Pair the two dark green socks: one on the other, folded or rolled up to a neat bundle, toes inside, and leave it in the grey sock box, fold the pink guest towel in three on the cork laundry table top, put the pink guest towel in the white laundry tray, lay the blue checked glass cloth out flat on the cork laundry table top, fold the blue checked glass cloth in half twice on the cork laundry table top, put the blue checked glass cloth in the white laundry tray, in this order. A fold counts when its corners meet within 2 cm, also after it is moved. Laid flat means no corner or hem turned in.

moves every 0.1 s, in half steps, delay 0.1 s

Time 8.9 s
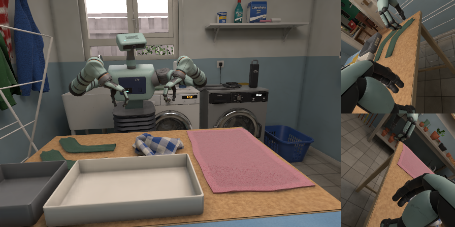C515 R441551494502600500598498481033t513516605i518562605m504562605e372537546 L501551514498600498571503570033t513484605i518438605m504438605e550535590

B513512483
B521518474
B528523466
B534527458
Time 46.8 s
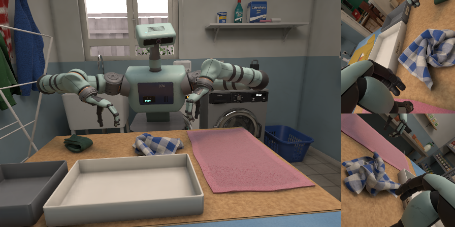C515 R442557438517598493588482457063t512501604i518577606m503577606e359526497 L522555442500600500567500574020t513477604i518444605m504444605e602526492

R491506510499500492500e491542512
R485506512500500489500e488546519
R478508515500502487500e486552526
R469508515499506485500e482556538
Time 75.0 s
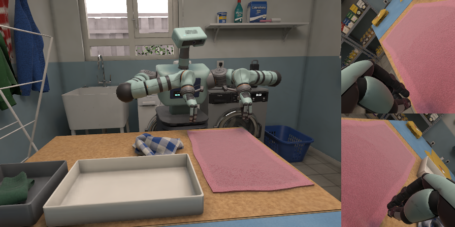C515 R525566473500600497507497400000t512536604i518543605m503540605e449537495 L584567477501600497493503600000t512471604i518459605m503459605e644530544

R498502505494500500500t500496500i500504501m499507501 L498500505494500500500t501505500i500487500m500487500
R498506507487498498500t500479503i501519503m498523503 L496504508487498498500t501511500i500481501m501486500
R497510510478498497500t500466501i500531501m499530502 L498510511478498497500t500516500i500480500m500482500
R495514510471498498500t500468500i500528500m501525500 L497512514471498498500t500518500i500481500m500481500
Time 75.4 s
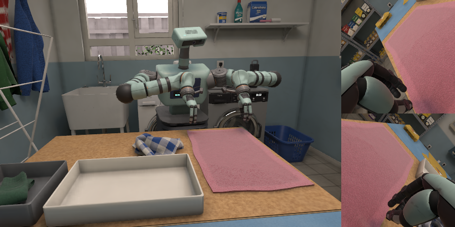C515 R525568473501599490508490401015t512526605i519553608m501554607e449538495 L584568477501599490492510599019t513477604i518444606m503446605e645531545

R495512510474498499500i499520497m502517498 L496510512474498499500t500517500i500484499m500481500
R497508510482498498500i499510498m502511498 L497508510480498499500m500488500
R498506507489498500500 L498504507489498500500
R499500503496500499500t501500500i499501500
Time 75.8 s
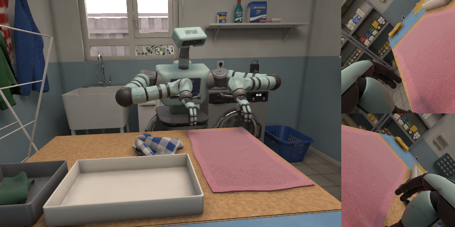C515 R524570474502596473509473404064t512500605i518578606m503577606e447542496 L584570479502596473491527596056t513495605i518426605m503426605e647535548

Rm500501500
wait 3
R497498503 L496496501
L494496502
hold
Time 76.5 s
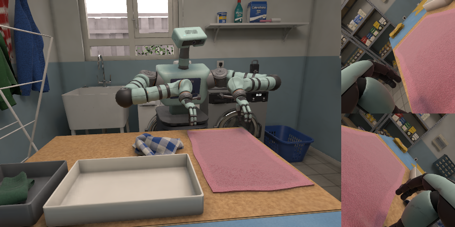C515 R524571474503596472509472404065t513501605i518578606m504579605e447543496 L584570479502596473491527596059t513497605i518425605m503425605e647536549

hold
hold
B493501500
B479502500
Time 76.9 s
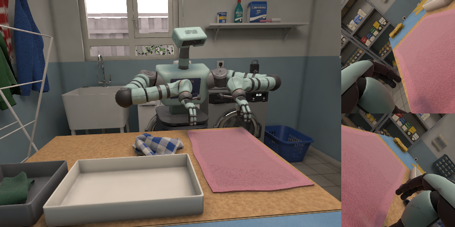C515 R524571474503596473509472404065t513501605i518578606m504579605e447543496 L583570479502596473491527596059t513497605i518425605m503425605e647536548

B467503500
L497488516497500499500 B465503500
B474502500
B488501500
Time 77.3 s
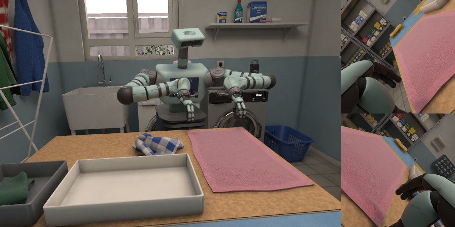C515 R523569489503596471509471405065t513501605i518578606m504579605e446543508 L582569494503596472491528595059t513497605i518425605m503425605e646536561

hold
hold
hold
L498488511
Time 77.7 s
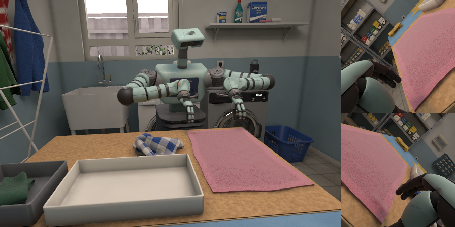C515 R523572488502596473509473404065t513501605i518578606m504579605e446544511 L582571493503596473491527596059t513497605i518425605m503425605e645537563

hold
hold
hold
hold
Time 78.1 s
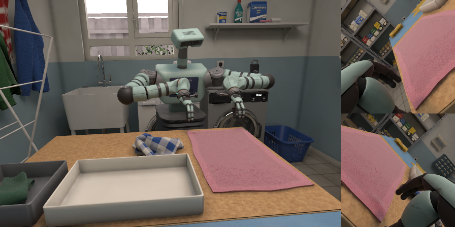C515 R523570489503596472509472404065t513501605i518578606m504579605e446543511 L582570494503596472491528596059t513497605i518425605m503425605e646536563

hold
R499518504 L499518504
R499540504 L501540504
R501550502 L501550502
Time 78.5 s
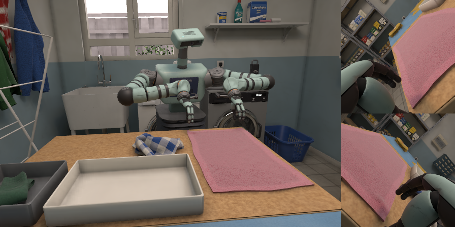C515 R523574489502596472509472404065t513501605i518578606m504579605e446544511 L582574494503596473491528596059t513497605i518425605m503425605e646537563

R501548502 L501550502
R499538503 L499538503
R499522503 L499522503
R499510504 L499508503
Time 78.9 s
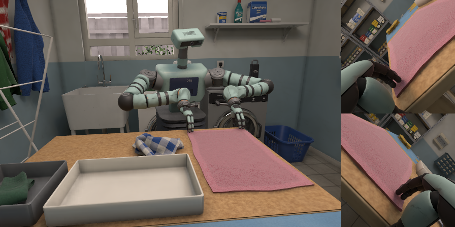C515 R523584489502596472509472404065t513501605i518578606m504579605e446552513 L583584494503596473491527596059t513497605i518425605m503425605e645544565

hold
Ri500499500 L498500501
Ri501498500m500498500
R498500501m500497500 L498500501i499500501
Ri501497500 L498502501
Rm500497500
R499498503 L500504500m501501501
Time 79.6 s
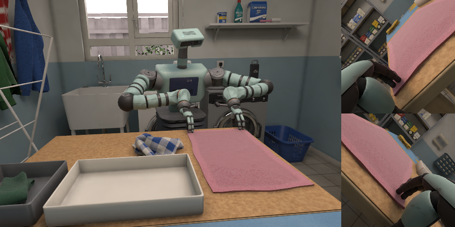C515 R523584489503596472509472405066t513501605i518580605m504580605e446553513 L583584494503596472491528595060t513497605i517425606m503424605e645545565

Ri500497500m500496500
Ri500496500
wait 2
Rt500502500i500494500m500495500 Lt500497500i500501500m501503500
R499498504t500504500i500493501m500494501 L499502503t500495500i500503500m500505500
R498498507 L498502507t500495500
R499496509t500504500i500493500m500495500 L499502509t500495500m500501500
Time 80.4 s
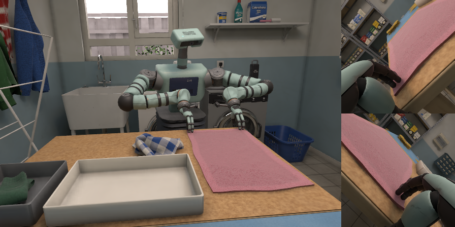C515 R523584489503596472509472405062t513502605i518576605m504578605e446553513 L583584494503596471491529595057t513495605i518425606m503425605e645545565

R500498511t500504500i500495500 L499500509t500496500i500504500m501500500
R500498511t500504500i500495500m500495500 L498500511t500496500i500500499
R500496511t500504500i500494500m500495500 L498500511t500496500i500499500m500501500
R500496511t500504500 L499498509t500496500m500501500
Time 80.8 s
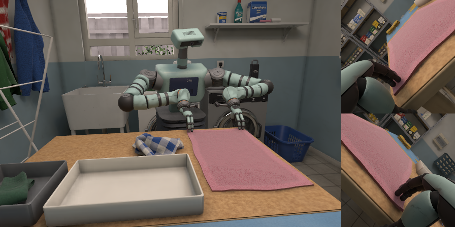C515 R523584491503596472509472405055t513507605i518574605m504576605e446553513 L583584495503596472491528595054t513490605i518424605m504422605e646545566

R499498509t500504500m500495500 L499498509m500501500
R499498509t500504500i500495500m500495500 L499498509t500497500m500501500
R497496510t500504500i500495500m500495500 L499496509t500497500i500501500m500501500
R498496511t500504500i500495500m500495500 L499496509m500501500
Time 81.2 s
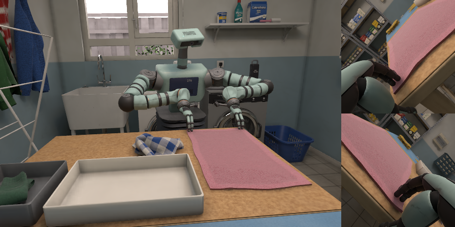C515 R523584492503596472509472404048t513511605i518571605m504573605e446553513 L583584497503596472491528596052t513486605i518421605m504421605e646545566

R500498511i499495500m500495500 L498496507t499497500
R499498509t500504500i499495500m500495500 L498496507
R499496509i500495500m500495500 L498496507t500498500
R499496509t500504500i500495500m500494500 L499496509t500498500
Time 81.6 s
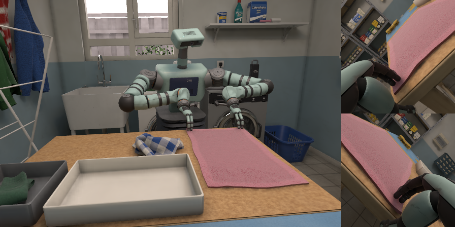C515 R523584493503596472509472404041t513515605i518567605m504570606e446553513 L583584498503596472491528596049t513483605i518422605m504421605e646545567

R499496509t500504500i500495500 L499496509t500497500
R499498509t499504500i500495500m500494499 L498496507
R499498509t499504500i500495500m500494499 L498496507t500498500
R499496509t500504500i500494500m500494499 L498496507t500497500
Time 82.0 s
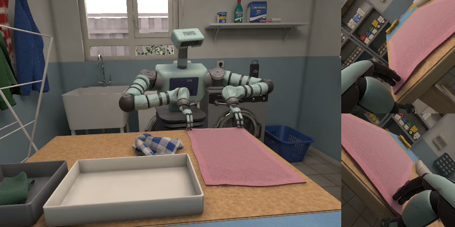C515 R523583495503596472509472404033t513519605i518564606m504566606e447554513 L583584500503596472491528596046t513480605i518422605m504421605e647545567

R499496509t500505500i500494500m500494500 L498496507
R497496510i500494500m500494500 L498496507
R497498510t500504500i500493500m500494500 L498496505t500497500
R498498507t500505499i500492499m500494499
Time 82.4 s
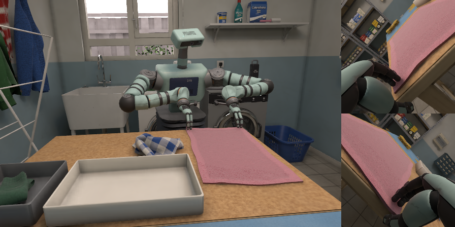C515 R523583496503596472509472404023t513524605i518559606m504561606e447554513 L583584501503596472491528596043t513478605i518422605m504421605e647544568

R498498507t500505500i500492499m500493499 Lt500497500
Rt500504500i500491499m500493499
Rt500503500i500494499 L499496503t500498500
Rt500504500i500498499m500494499
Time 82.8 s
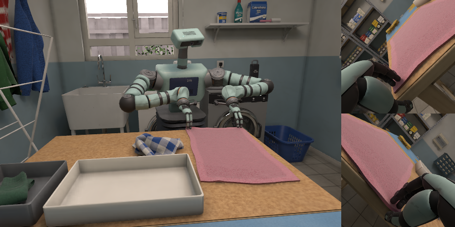C515 R523583497503596472509472404014t513529605i518555606m504556606e447554513 L582584501503596473491528596040t513475605i518422605m504421605e647544568

Rt500504500m500494499 Lt500498500
R499502503t500504500m500494499 Lt500497500
Rt500505500m500498499
R499500504t500505500m500499499 Lt500497500
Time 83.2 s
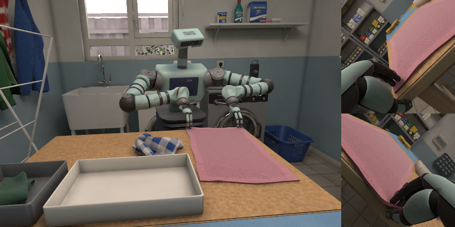C515 R523582497503596472509472404008t513533605i518554605m504555606e447554513 L583584501503596473491528596038t513473605i518422605m504421605e647544568

Rt500505500 Lt499497500
Rt500505499
R499500503t501509496i499493498m500495498 Lt500497500
Rt501518492i499486496m500490497 Lt500496500
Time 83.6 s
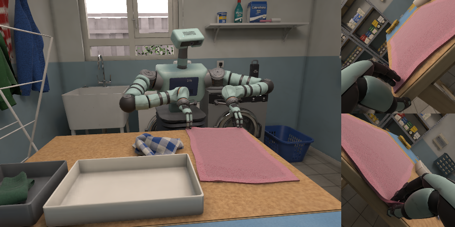C515 R523583497502596472509472404005t513537605i518554605m504556606e447554513 L582584501503596473491528596035t513469605i518422605m504421605e647544568

Rt502522489i499483494m500488496
Rt502521491 Lt500496500
Rt502521490 Lt500499499i500503500m500501500
Lt501492497i500508501m500504500
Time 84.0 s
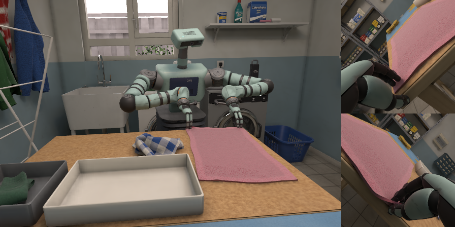C515 R523582497503596472509472404000t514540604i518553605m503552605e447554513 L583584501503596473491528596031t513466605i518422605m504421605e647544568

Lt500498500i500506500m500505500
Li500505500m500505500
L498498501t499501501i500503499m500505500
R497498503 L498500501t500497500i500505500m500505500
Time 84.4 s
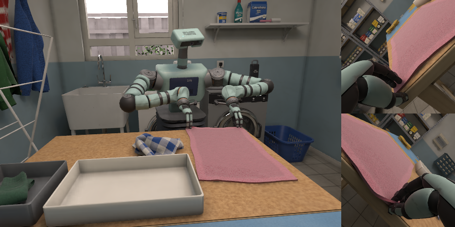C515 R523582497503596472509472404000t514540604i518553606m503552605e447554513 L583584501503596473491528596022t513462604i518429605m504426605e647544568

L498500501i500505500m500505500
Lt500497500i500505500m500505500
Li500505500m500505500
Li500505500m500505500
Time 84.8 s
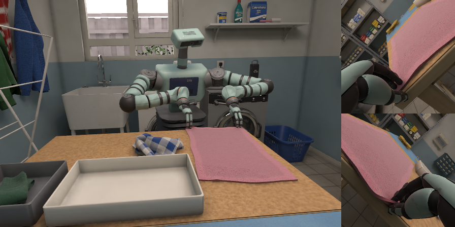C515 R523582497503596472509472404000t514540604i518553606m503552605e447554513 L583584501503596472491528596016t513460604i518432605m504430605e647544568

Li500505500m500505500
Li500505500m500505500
Li500505500m500505500
R499498503 L499502503i500505500m500506500
L499504503i500506500
Lm500501500
Li500507499m500501499
Lt501493498m500504499
Lt499500500i500502499m500502499
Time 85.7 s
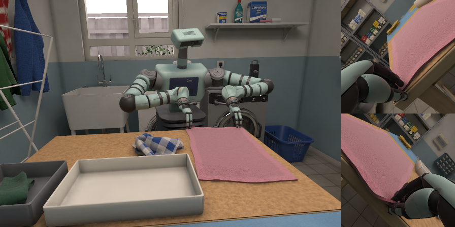C515 R523582497503596472509472404000t514540604i518553606m503552605e447554513 L583583501503596471491529595012t513459604i518436606m504434606e647545568

Lt500501501m500505500
Li500501500
R499496503 Lt501500500i500501500m500501500
Lt501491497i500507499m500504499
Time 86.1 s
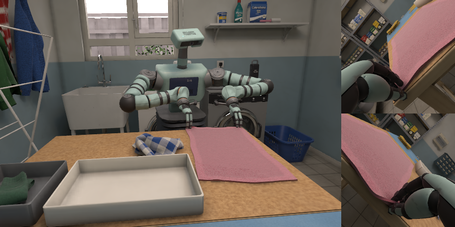C515 R523582497503596472509472404000t514540604i518553606m503552605e447554513 L583584501503596471491529595011t513459604i518435605m504434606e647545568

Lt502483492i500512497m500507498
Lt502480490i499515497m500508498
Lt502486492
hold
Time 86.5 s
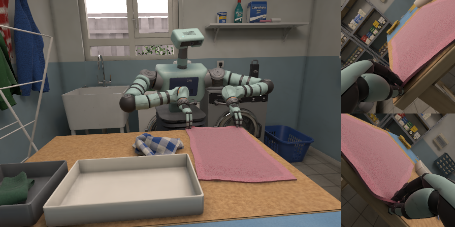C515 R523582497503596472509472404000t514540604i518553606m503551605e447554513 L583584501503596472491529595000t513449601i518437605m504436605e647545568

Lt502493496i500511498m500506499
Lt502495497
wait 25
Li500511497
Lt499515506i500498500m500501501
L497504503m500503501
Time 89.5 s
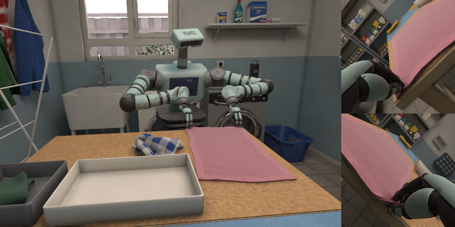C515 R523582497503596472509472404000t514540604i518553606m503551605e447554513 L583583501503596472491529595000t513444598i518440605m504440604e647545568

Li500498501
L497496503t500523504i500507501m500507501
L498480505503502501500t500528501i500502501m500502501
L499474503500506500500i501500500m500499500
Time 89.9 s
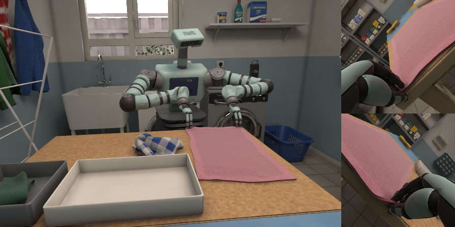C515 R523582497503596472509472404000t514540604i518553606m503551605e447554513 L582583501503596472491528596011t513465605i518441606m504441606e647544568

L499480498496512499500t500514499i500496499
L500492494494518500500m500496500
L502500493492520501500i500498500
L502506493492518501500
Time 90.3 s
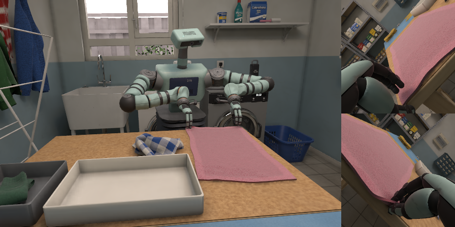C515 R523582497503596472509472404000t514540604i518553606m503551605e447554513 L583580500500595469501531595032t513483604i518439605m504439606e649541570

L502512493494514500500m500500499
L501518496496510499500
L500518500
L497512503
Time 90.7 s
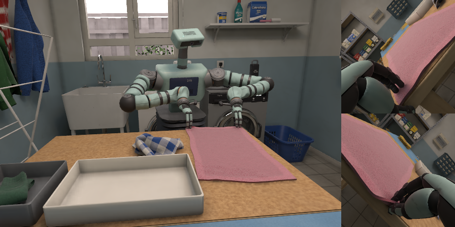C515 R523582497503596472509472404000t514540604i518553606m503551605e447554513 L583583498497594465510535593033t513484604i518438605m504438605e650542574

L497506503
L498506501m500500501
Li500501500
Lm500501501
L497504503
L496504508
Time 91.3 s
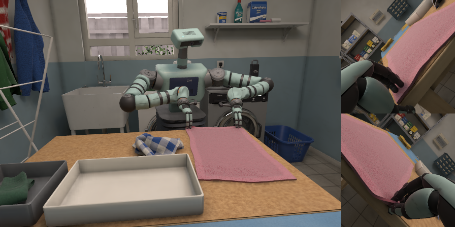C515 R523582497503596472509472404000t514540604i518553606m503551605e447554513 L583584498497593464510536593034t513484604i518437605m503438605e650543575

L498504511
L497506514
L497506516i500504500m500504500
L497506516i500505499m501506499
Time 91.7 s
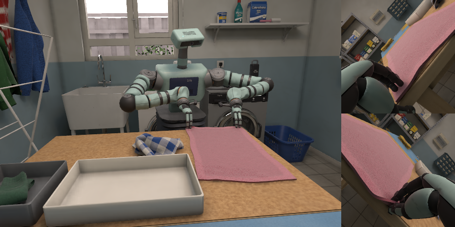C515 R523582497503596472509472404000t514540604i518553606m503551605e447554513 L583584500497593464510536593037t513484604i518435606m503433606e651543575

L497506516i500506499m501509498
L495506517i500507499m501511498
L497506514i500508499m501511498
Lm500512498
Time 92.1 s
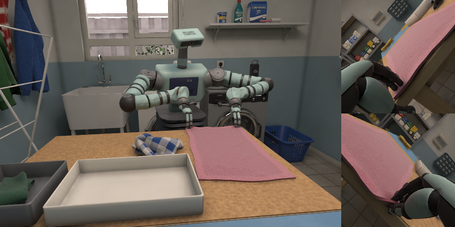C515 R523582497503596472509472404000t514540604i518553606m503551605e447554513 L583584502497593463510537592038t513484604i518435605m503432606e651543577

Li499509499m500513497
Lm500514497
L500508506504500501500i500509499m501514497
L500508506i500509499m501514497
hold
Li500510498m500515496
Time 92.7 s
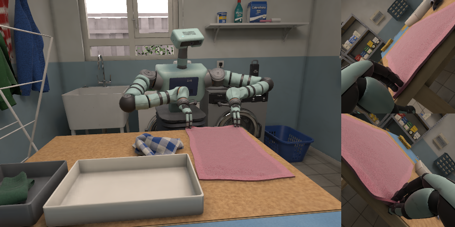C515 R523582497503596472509472404000t514540604i518553606m503551605e447554513 L583584503497593463510537592036t513484604i518436606m504435606e651543577

hold
L498506507t500496500i500503499m500505499
L499504504i500499500m500499500
L500504500
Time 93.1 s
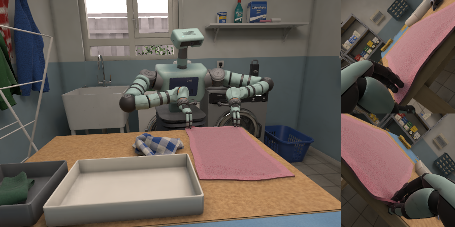C515 R523582497503596472509472404000t514540604i518553606m503551605e447554513 L582584503496593464510536593032t513483604i518438605m503437605e651543577

L499502496t500496500i500499500
L499500496
L498500494t500497500m500499501
L498500494t500497500
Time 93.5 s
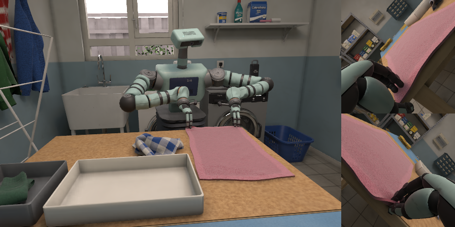C515 R523582497503596472509472404000t514540604i518553606m503551605e447554513 L582584502496593465510536593028t513478604i518438605m503437604e651543577

L498500494t500497500i500498501
L500498494t500497500
L500498494
L498498494t500497500
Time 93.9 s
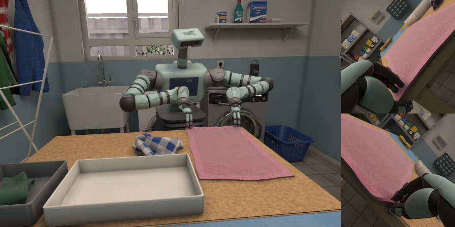C515 R523582497503596472509472404000t514540604i518553606m503551605e447554513 L582584501496594465510535593025t513475604i518438605m503437605e651543576

L498498494
L498496494t500497500
L496496495t500497500
L497496497
